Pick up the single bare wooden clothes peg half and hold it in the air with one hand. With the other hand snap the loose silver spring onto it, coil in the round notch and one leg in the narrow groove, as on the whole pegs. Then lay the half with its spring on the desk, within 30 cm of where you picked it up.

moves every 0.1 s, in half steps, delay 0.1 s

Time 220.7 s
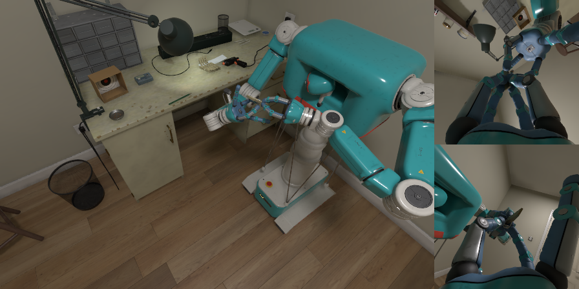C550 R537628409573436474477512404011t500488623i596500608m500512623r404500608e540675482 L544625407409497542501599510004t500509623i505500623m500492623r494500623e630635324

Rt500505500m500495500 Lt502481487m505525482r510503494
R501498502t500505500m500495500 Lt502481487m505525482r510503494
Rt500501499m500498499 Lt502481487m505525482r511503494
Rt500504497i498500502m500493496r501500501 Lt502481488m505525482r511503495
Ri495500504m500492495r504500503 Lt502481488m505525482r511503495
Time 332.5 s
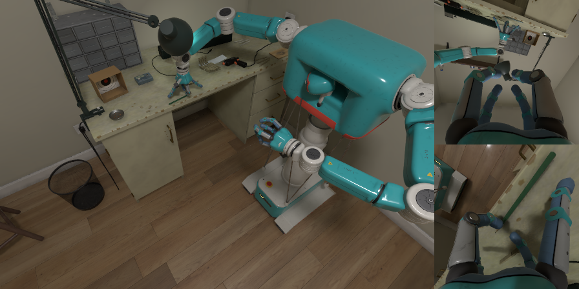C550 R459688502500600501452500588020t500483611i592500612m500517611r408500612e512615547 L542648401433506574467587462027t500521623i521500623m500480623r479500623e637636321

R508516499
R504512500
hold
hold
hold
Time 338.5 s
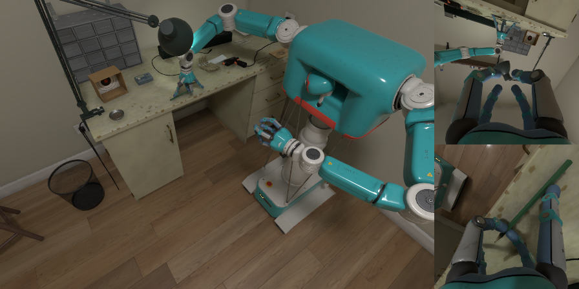C550 R464687506500600501453499588002t500493612i581500620m500508611r419500620e515612551 L542648401433506574467587462027t500521623i521500623m500480623r479500623e637636321

R534476534
R527480526
R518486519
R508492510
R503496503
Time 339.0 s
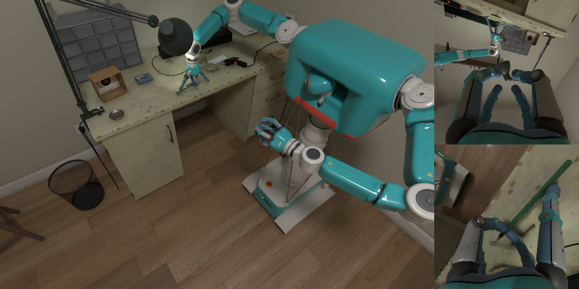C550 R471683513500600501452499588002t500493612i581500620m500508611r419500620e521603559 L542648401433506574467587462027t500521623i521500623m500480623r479500623e637636321

hold
hold
R508494499498496501500
R516490496494490502500
R525486493492484503500
R536484487491478505500
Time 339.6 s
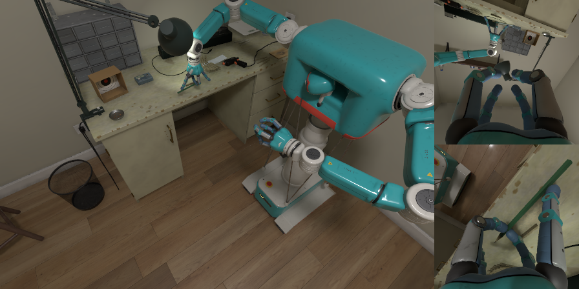C550 R473681512499600498448501585002t500493612i581500620m500508611r419500620e522602560 L542648401433506574467587462027t500521623i521500623m500480623r479500623e637636321

R545478477488470507500
R551472466486464507500
R554468457486462509500
R553468448486460509500
R549468442487462511500
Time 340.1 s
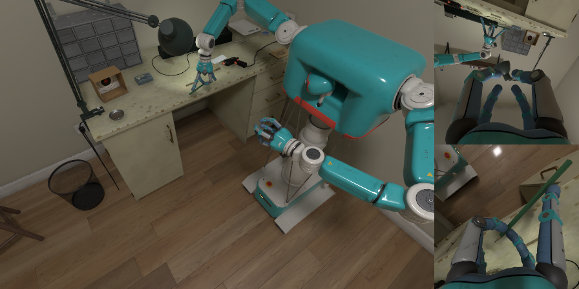C550 R487674501493599484421505561002t500493612i581500620m500508611r419500620e529592564 L542648401433506574467587462027t500521623i521500623m500480623r479500623e637636321

R546468438489462510500
R542466435492462512500
R541468432492464512500
R540468428492466512500
R536470425493466511500
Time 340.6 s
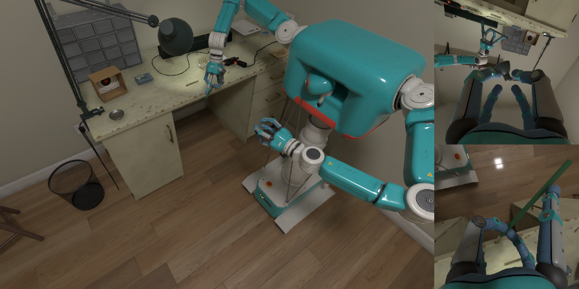C550 R499666482490596473405498530002t500493612i581500620m500508611r419500620e527593562 L542648401433506574467587462027t500521623i521500623m500480623r479500623e637636321

R533470426494466513500
R532470424495466515500e460532461
R530472425497466514500
R529472421499466513500
R529474421499466513500
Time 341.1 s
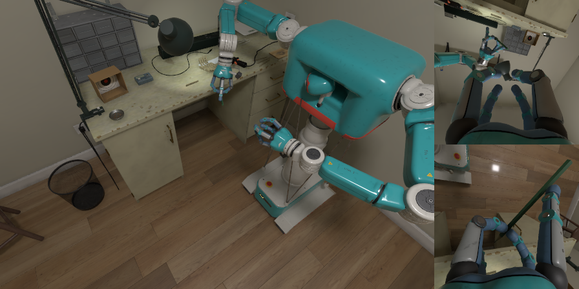C550 R506659463488593467401487502002t500493612i581500620m500508611r419500620e518600554 L542648401433506574467587462027t500521623i521500623m500480623r479500623e637636321

R529474421497464516500
R527476422499464515500
R525478425501464515500
R522482428502464516500
R520484433502466516500
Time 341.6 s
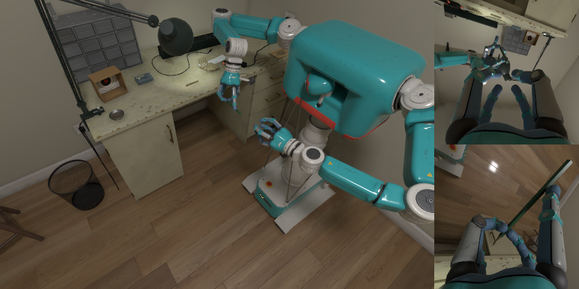C550 R513653441487592462409474468002t500493612i581500620m500508611r419500620e506610534 L542648401433506574467587462027t500521623i521500623m500480623r479500623e637636321

R518486444503470514500
R514490457502474510500
R510494469501480508500
R508496480502488506500
hold
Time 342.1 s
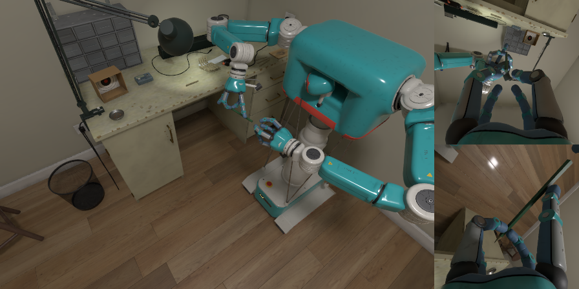C550 R517651428486591461423465447002t500493612i581500620m500508611r419500620e501612518 L542648401433506574467587462027t500521623i521500623m500480623r479500623e637636321

Rm500487490
hold
hold
hold
L496498508t500497499i495500499m500504499r504500499
L489500517t500486493i480500490m500519490r519500491
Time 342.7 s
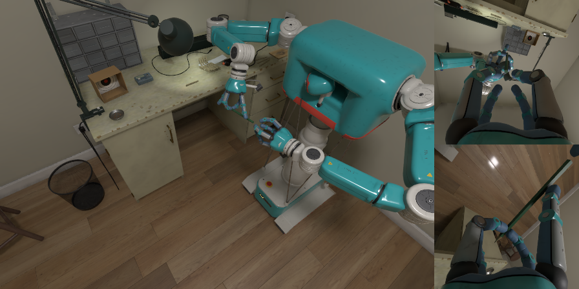C550 R517651427486591462424465446002t500493612i581500620m500508611r419500620e501612516 L542648401433506574467587462027t500521623i521500623m500480623r479500623e637636321

L483502523t500496498i495500498m500505498r505500498
L480504527t500487494i482500490m500518490r518500490
L480502527t500507503i508500504m500492504r493500504
L484502521t500497499i494500498m500506498r506500498
L492500512t500508505i511500506m500490506r490500506
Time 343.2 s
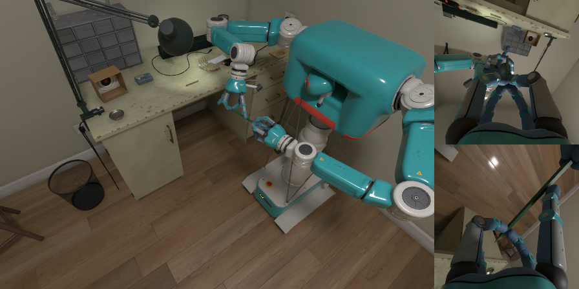C550 R517651428486591462423465446002t500493612i581500620m500508611r419500620e501612516 L536649407433506574467587462008t500512620i509500619m500491618r490500619e629638325

L500498504r492500504
Li510500504r490500505
Lt500502501i504500502r496500502
hold
hold
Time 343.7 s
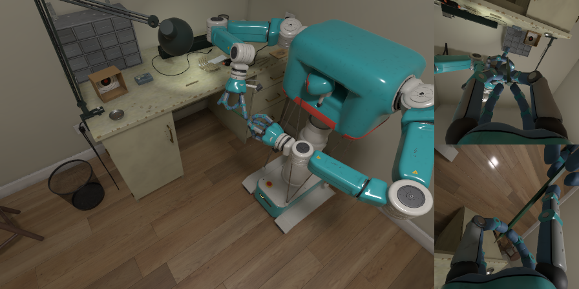C550 R517651427486591462423465446002t500493612i581500620m500508611r419500620e501612516 L536649408433506574467587462021t500518623i518500624m500483623r482500624e629638325

L496496501t500494500i494500500m500505500r506500500
L490496502
Lt500494500i494500500m500506500r506500500
Lt500494499i493500499m500506499r507500499
Lt500494499i494500499m500506499r507500499
Lt500496500i494500500m500506500r506500500
